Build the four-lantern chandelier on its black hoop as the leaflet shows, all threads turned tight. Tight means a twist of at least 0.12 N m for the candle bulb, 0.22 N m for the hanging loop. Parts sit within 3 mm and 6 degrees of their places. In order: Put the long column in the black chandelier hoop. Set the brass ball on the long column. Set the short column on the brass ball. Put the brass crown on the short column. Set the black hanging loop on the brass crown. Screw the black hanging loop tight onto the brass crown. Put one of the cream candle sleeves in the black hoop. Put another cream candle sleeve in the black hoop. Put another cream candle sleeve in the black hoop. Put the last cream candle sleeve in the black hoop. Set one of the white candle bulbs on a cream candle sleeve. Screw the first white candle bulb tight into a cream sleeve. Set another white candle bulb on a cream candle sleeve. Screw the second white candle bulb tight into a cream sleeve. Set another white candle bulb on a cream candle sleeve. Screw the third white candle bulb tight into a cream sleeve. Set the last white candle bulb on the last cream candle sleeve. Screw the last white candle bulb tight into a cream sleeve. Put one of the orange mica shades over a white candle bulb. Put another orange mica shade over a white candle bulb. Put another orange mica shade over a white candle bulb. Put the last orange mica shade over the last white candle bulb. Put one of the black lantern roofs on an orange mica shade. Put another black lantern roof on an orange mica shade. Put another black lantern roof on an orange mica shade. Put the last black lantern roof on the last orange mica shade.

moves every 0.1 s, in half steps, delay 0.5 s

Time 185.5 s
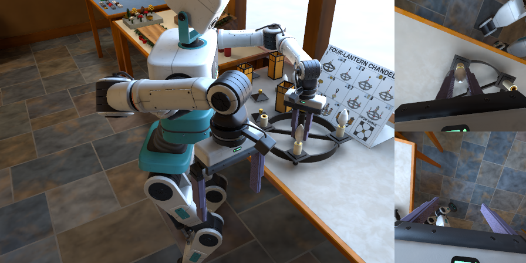C536 R512645380500600500416500446128e453601419 L584701508500600500430500572033e570635581

L504504498502618499500
L505504498501618497500
L505504498499610498513
L505504496499570498500
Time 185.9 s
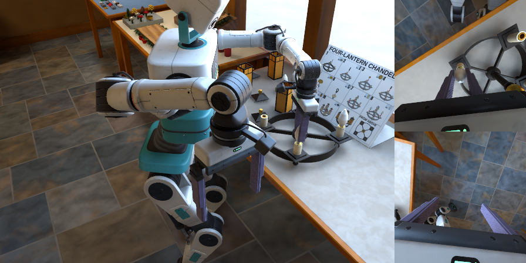C536 R512645380500600500416500446128e453601419 L584701508500600500511500599033e570636581

L503504497501526497500
hold
L500498500500492500500
L501498502500452500500
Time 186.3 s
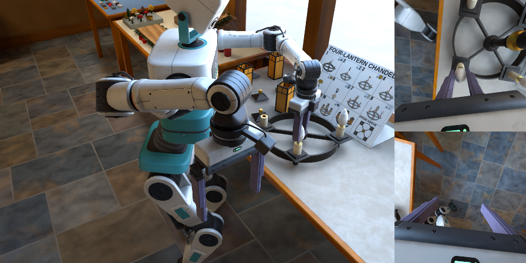C536 R512645380500600500416500446128e453601419 L584701508499600500584500555033e570636581

L500500500500408500500
L500500500500388500500
L500500500500386500500
L500500500500386500500
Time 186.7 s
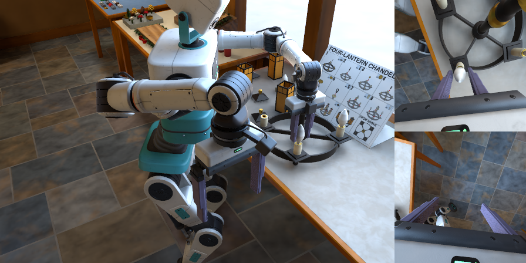C536 R513646380500600500416500446128e453601419 L585702507500600500593500537046e570637581

L500502500500384500500
L500502500499384498500
L500500500499386498500
L500498500498386501500
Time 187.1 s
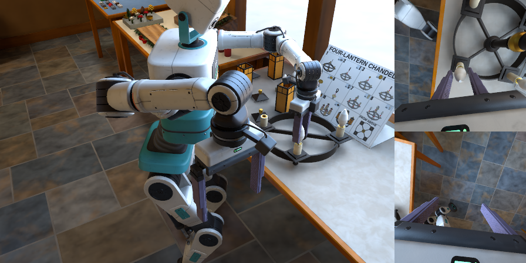C536 R513645380500600500416500446128e453600419 L585702508500600501550499587046e570636581

L500500500498384501500
L500500500500384500500
L500500500500386500500
L500500500499386498500
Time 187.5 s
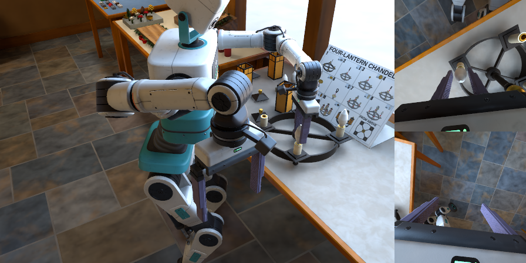C536 R513645380500600500416500446128e453601419 L585702508501600501466500594046e570635581

L500500500499384498500e499486503
L500500500500384500500
L500500500500386500500
L500500500500386500500
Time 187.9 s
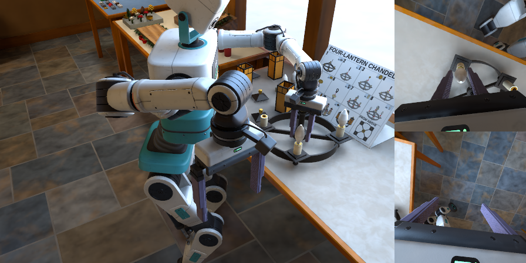C536 R513645380500600500416500446128e453601419 L585702508500600500406500534046e570635581

L500500500500384500500
L500500500500384500500
L500500500499386498500
L500500500499386498500
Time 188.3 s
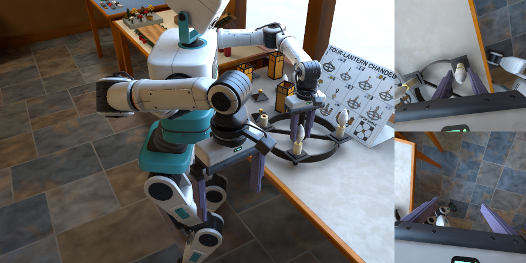C536 R513645380500600500416500446128e452600419 L585702508500600500413500450046e569632581

L500500500500384500460
L500500500500384500460
L500500500500394500460
L499500498498434501464
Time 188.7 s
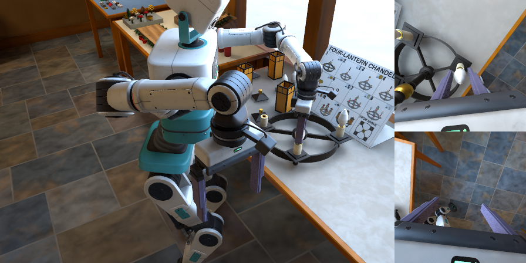C536 R513645380500600500416500446128e452600419 L585702508500600501482500402046e569631581

L501500497498476501500
hold
hold
L501500497499502498500
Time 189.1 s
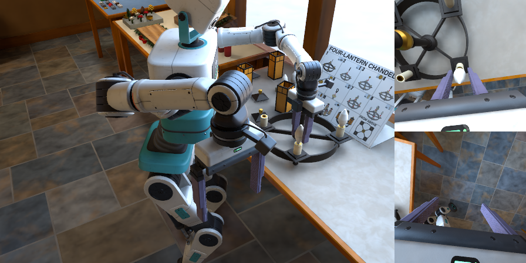C536 R513645380500600500416500446128e452600419 L585702508500600501563501423033e569629581

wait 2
L503500497499550498500
L503500497500598500500
L501500497500614500500
L501500497498616501500
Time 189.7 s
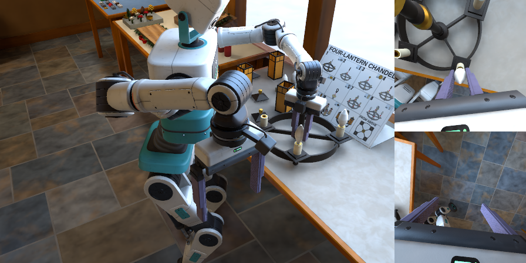C536 R513645380500600500416500446128e452600419 L585702508500600501578501437033e569629581

L501500497498618501500
L501500497500616500500
L501500497500616500500
L501500497500616500500
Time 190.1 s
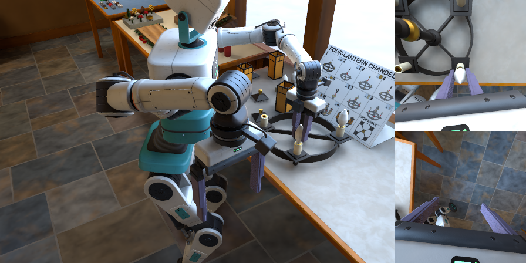C536 R513645380500600500416500446128e452600419 L585702508500600501542501409033e569630581

L502500499500616500500
L502500499500614500500
L502500499500614500500
L502500499500616500500
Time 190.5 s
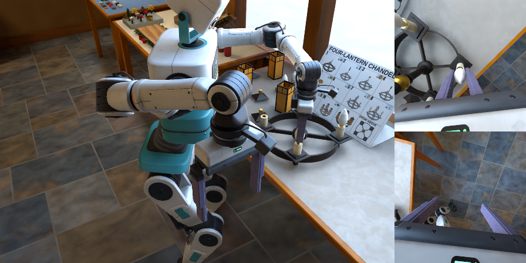C536 R513645380500600500416500446128e452600419 L585702508500600501457501410033e569632581

L502500499500616500500
L503500501500614500500
L503500501500614500500
L504500500500614500500
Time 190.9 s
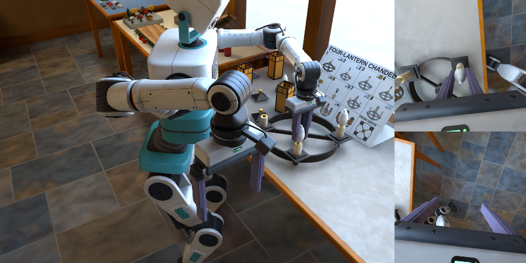C536 R513645380500600500416500446128e452600419 L585702508500600500403500475033e570634581

L504500500500616500500
L504500500502616499500
L504500500502614499500
L504500498502614499500
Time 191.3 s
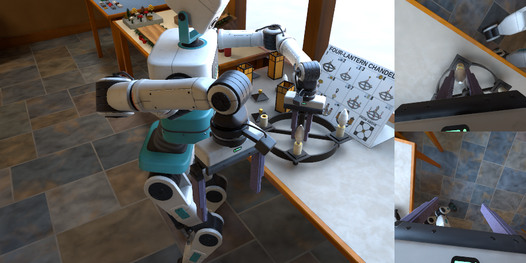C536 R512645380500600500416500446128e452600419 L584702508500600500419500558033e570635581

L505500498502614499500
L505500498502616499500
L505500498502616499500
L505500498499606498513
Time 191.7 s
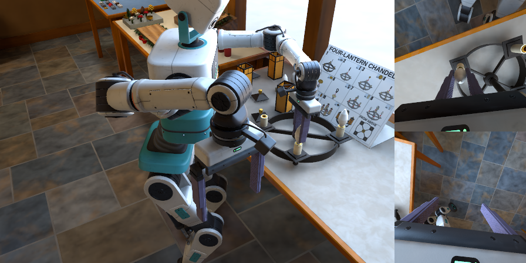C536 R512645380500600500416500446128e452600419 L584702508500600500492500600033e570636582

L505500496499566498500
L505500496501524497500
hold
L501500502500492500500
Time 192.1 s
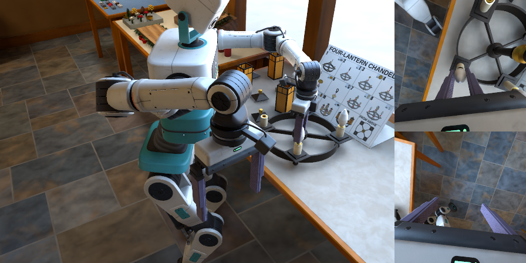C536 R512645380500600500416500446128e452600419 L584702508499600500571500570033e570637581

L499500503500450500500
L498500501500408500500
L499500498500390500500
L500500500500386500500
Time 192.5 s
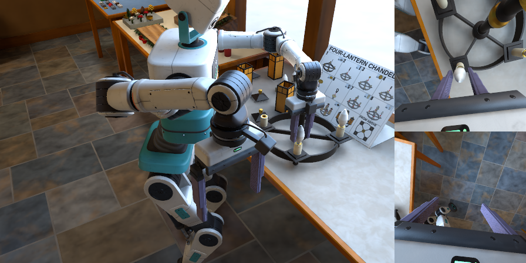C536 R513646380500600500416500446128e452600419 L585702507500600500593500536046e570637581

L500500500500384500500
L500500500499384498500
L500500500499384498500
L500500500498384501500
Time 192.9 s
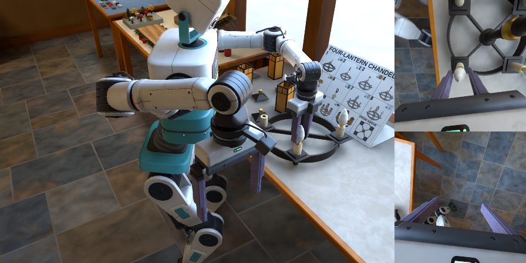C536 R513646380500600500416500446128e452600419 L585702508500600500567500574046e570637581

L500500500498386501500
L500500500500386500500
L500500500500384500500
L500500500500384500500
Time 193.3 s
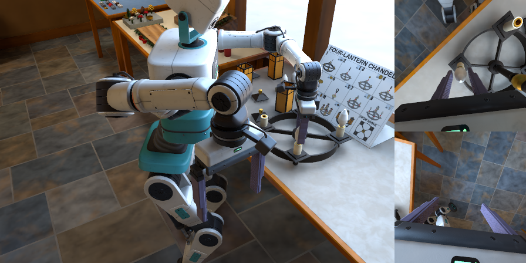C536 R513645380500600500416500446128e452600419 L585702507501600501487500599046e570636581

L500500500500386500500
L500500500499386498500
L500500500499384498500e499488503
L500500500500384500500
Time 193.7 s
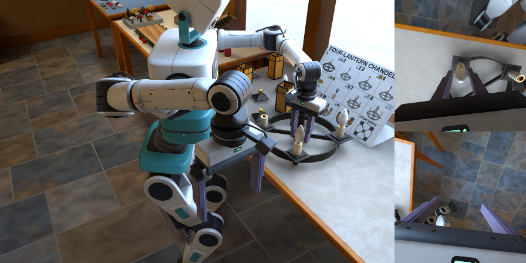C536 R513645380500600500416500446128e452600419 L585702507500600500416500554046e570635581

L500500500498386501500
L500500500500386500500
L501500502500386500500
L500500500500384500500
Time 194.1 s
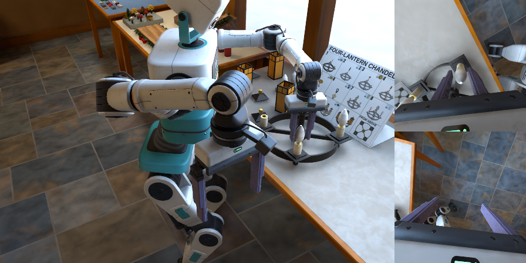C536 R513646380500600500416500446128e453601419 L585702507500600500405501470046e570634581

L500500500500384500500
L500500500500386500460
L500500500500386500460
L500500500500392500460
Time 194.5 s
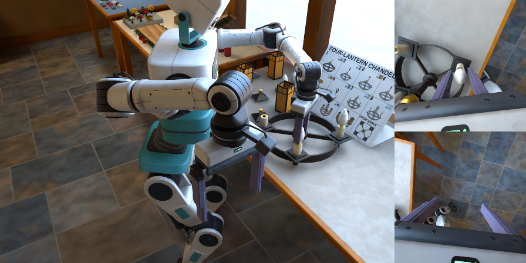C536 R513645380500600500416500446128e453601419 L585702508500600500461500408046e569632581

L500498500500432500500
L500500500500476500462
hold
hold
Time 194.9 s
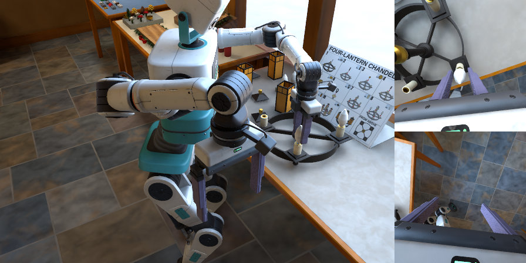C536 R513645380500600500416500446128e453601419 L585702508500600500546500411046e569631581

hold
hold
L501500497499550498500
L501500497499598498500
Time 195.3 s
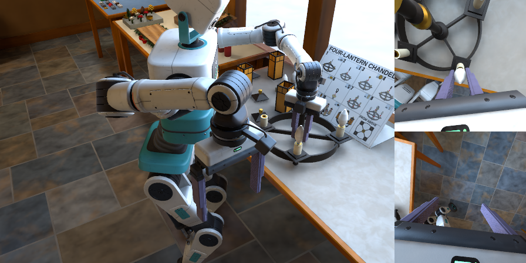C536 R513645380500600500416500446128e453601419 L585702508500600500578501437033e569630581

L501500497500616500500
L501500497500616500500
L501500497500616500500
L501500497500616500500
L501500497500616500500
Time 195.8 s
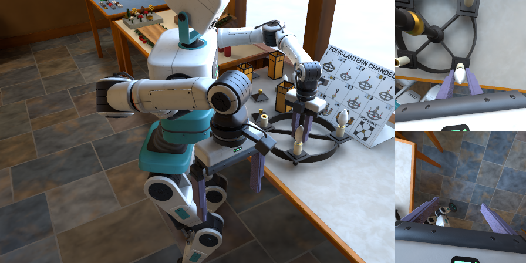C536 R513645380500600500416500446128e453601419 L585702508500600500551500414033e569631581

L500500500500614500500
L500500500500614500500
L502500499500616500500
L502500499500616500500
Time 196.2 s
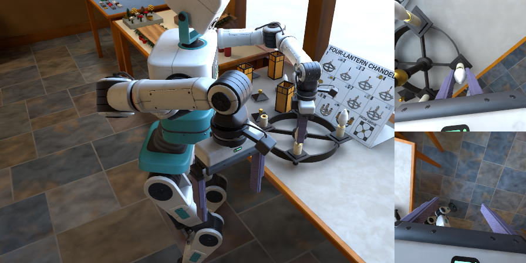C536 R513645380500600500416500446128e453601419 L585703508500600500466500406033e569633581

L502500499500614500500
L502500499500614500500
L503500501500616500500
L503500501500616500500
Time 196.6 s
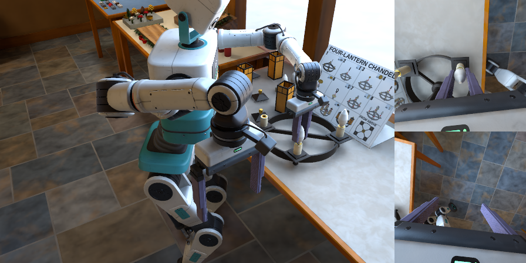C536 R513645380500600500416500446128e453601419 L585703507500600500406500465033e570634581

L504500500502614499500
L504500500502614499500
L504500500500616500500
L504500500500616500500
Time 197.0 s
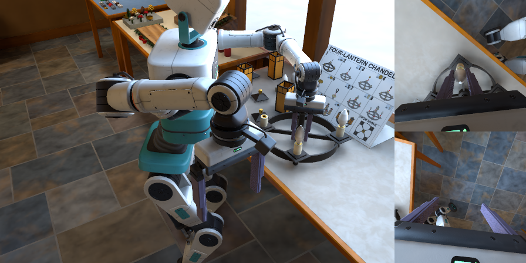C536 R512645380500600500416500446128e453601419 L584703508500600500413500549033e570635581

L504500498502614499500
L504500498502614499500
L505500498500614500500
L505500498499616498500
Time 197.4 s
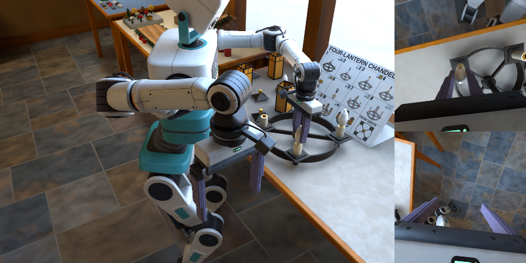C536 R512645380500600500416500446128e453601419 L584703508500600500482500598033e570636581

L505500498499608498513
L505500496499566498500
L503500497499522498500
L500500500500504500500
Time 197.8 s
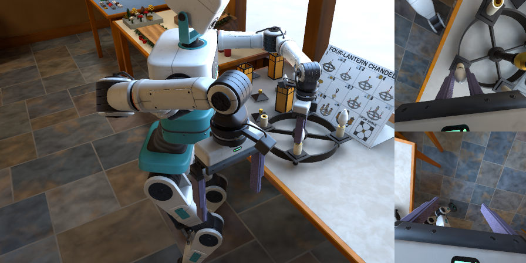C536 R512645380500600500416500446128e453601419 L584703508499600500563500578033e570637581

L500498500500492500500
L500500500500452500500
L500500500500408500500
L500500500500388500500
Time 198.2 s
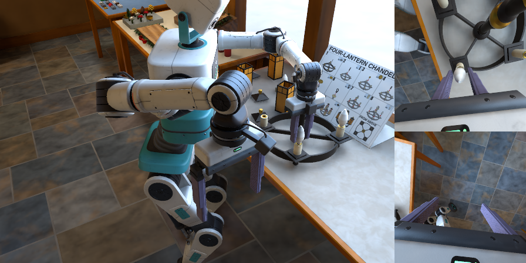C536 R513646380500600500416500446128e453601419 L585703507500600500593500536046e570637581

L500500500500386500500
L500500500500384500500
L500500500500384500500
L500500500500386500500
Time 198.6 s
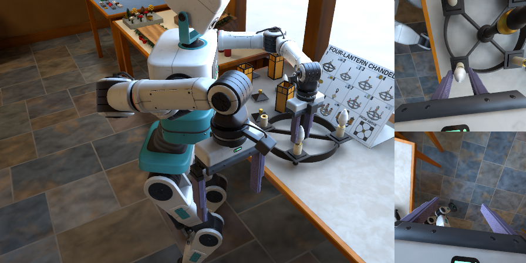C536 R513646380500600500416500446128e453601419 L585703507500600500575500566046e570637581

L500500500500386500500
L500500500500384500500
L500500500500384500500
L500500500500386500500
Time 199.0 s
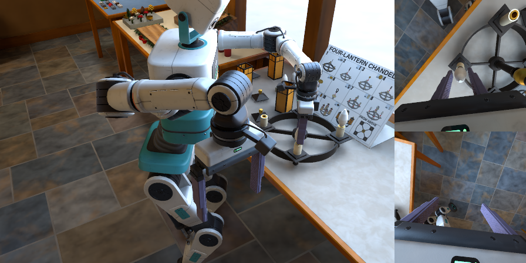C536 R513645380500600500416500446128e453601419 L585703507500600500497500600046e570637581

L500500500499386498500
L500500500499384498500e500490504
L500500500500384500500
L500500500498386501500
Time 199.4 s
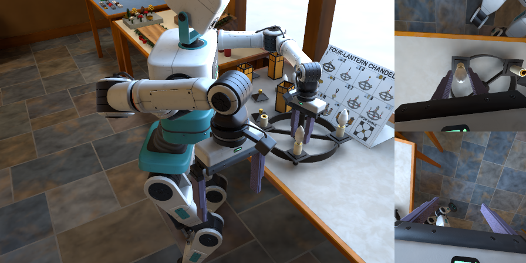C536 R513645380500600500416500446128e453601419 L585703508500600501422500562046e570636581

L500500500499386498500
L500500500500384500500
L497500499500384500500
L500500500500386500500
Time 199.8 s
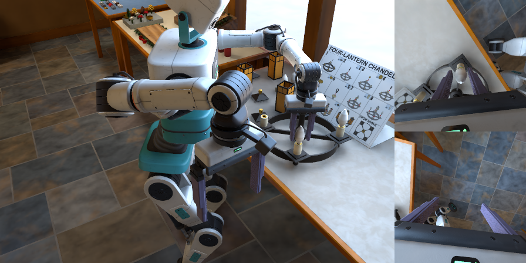C536 R513645380500600500416500446128e452600419 L585703508500600501402500480046e570634581

L500500500500386500500
L501500502500384500500
L500500500500384500460
L500500500499386498460
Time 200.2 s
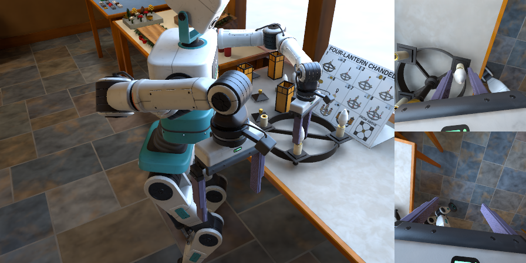C536 R513645380500600500416500446128e452600419 L585703507500600500452500412046e569633581

L500500500500394500460
L500500500500434500500
L500500500500476500500
L501500497500496500490
